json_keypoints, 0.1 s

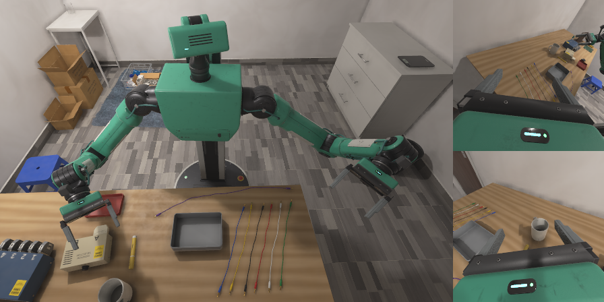R 586 -289 235, 73 54 -42, 64 -76 15, 110. L 499 483 331, 58 -70 -41, -73 -67 11, 110. Camera 808 118 923, -64 -1 -77, -2 100 0
{"right": {"points": [498.4, -353.3, 285.0, 545.0, -239.6, 225.6, 627.9, -337.9, 244.7]}, "left": {"points": [429.3, 567.4, 380.5, 451.2, 439.3, 338.6, 546.6, 526.4, 324.0]}}

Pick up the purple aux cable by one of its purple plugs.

{"right": {"points": [498.6, -354.0, 306.0, 545.2, -240.2, 246.8, 628.1, -338.5, 265.9]}, "left": {"points": [429.6, 566.9, 401.2, 451.6, 438.9, 359.4, 547.0, 525.9, 345.0]}}
